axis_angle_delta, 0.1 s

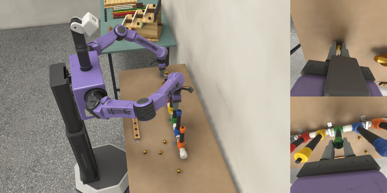R 514 -195 984, 1 0 -100, -13 -99 0, 30. L 590 318 819, 0 0 -100, -13 -99 0, 18. Base. Camera 93 -1251 2146, 16 71 -69, 97 -26 -4

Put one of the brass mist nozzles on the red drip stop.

right position: 0.0 -0.1 -1.6; rotation: 0.13 0.99 0.09 0.8; gripper: 0.0
left position: 0.2 0.0 -0.1; rotation: 0.22 0.98 0.01 0.2; gripper: 0.0
